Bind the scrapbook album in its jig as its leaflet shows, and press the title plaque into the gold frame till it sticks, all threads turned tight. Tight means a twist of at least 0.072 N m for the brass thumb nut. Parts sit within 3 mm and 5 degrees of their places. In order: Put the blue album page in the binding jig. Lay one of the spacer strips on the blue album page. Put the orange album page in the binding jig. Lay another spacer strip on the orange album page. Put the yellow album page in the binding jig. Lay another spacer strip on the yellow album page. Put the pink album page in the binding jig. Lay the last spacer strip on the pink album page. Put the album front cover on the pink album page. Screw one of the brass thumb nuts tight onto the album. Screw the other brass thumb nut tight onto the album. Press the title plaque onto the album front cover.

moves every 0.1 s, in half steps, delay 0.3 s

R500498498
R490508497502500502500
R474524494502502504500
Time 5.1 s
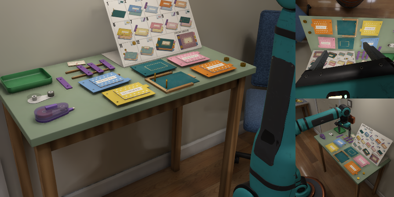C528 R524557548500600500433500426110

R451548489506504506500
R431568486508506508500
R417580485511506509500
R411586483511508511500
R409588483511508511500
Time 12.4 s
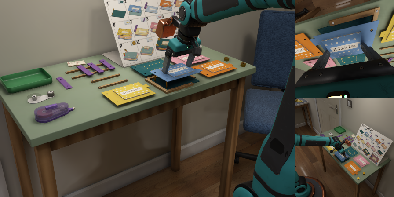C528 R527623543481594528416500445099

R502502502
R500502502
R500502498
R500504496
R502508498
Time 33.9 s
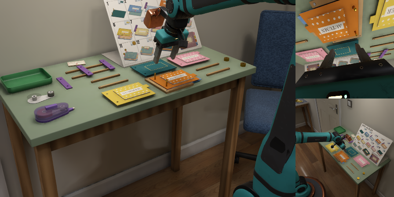C528 R510614549478591536415501447043

R380470539521502515500
R380482543519502513500
R385504549515502511500
R395526554512502507500
R413552555508502506500
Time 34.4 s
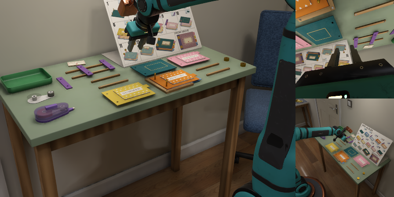C528 R483607558471582550414501449034

R431566552
R456568539
R475558522
R490536509
hold
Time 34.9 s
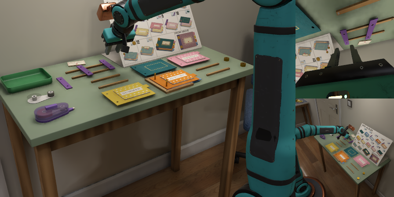C528 R464618570469578555413500450034

hold
hold
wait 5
R502512500
R502526500
R502536500
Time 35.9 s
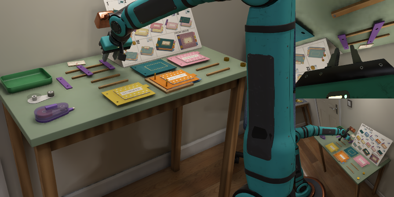C528 R463623571469578555413500450034

R502532498
R502520498
hold
hold
R500498498
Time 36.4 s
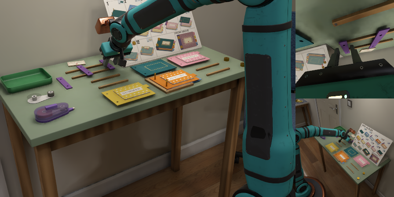C528 R463629572469578555413500450034

hold
R500498498500500500476
hold
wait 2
R502494498
R502474498
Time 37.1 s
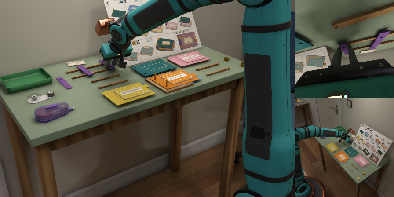C528 R463630571469578555413500450021

R504450496
R517432483
R536430466500498500500
R563448440
R581474421500498500500
R593494410500498500500
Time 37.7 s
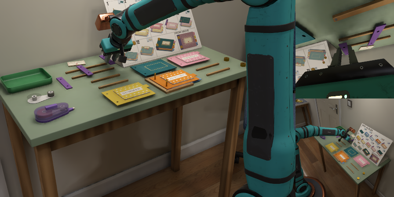C528 R464622570469578555413500450021

R597500408
R599500408498498498500
R599500410498496498500
R601502412
R603502416500496500500
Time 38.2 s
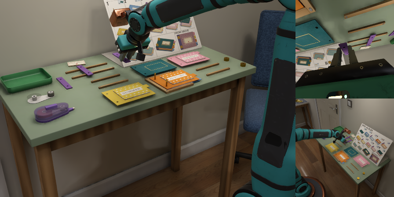C528 R483617552467577554414500449021

R605502420
R602504426500496500500
R581514443
R556522461
R529520480
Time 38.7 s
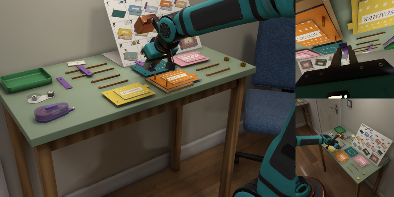C528 R506618533466577553416500446021

hold
hold
hold
hold
R500502498
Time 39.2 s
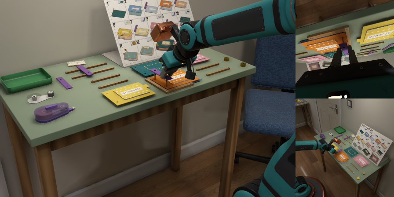C528 R516621526465578553416500445021

R502506498
R502510498
R500508496
R500506496
R504504498
hold
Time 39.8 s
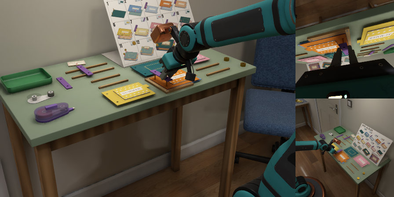C528 R515623526465578553416500445021

R502502502
R500502502
R500504500
R502504498
R502506496
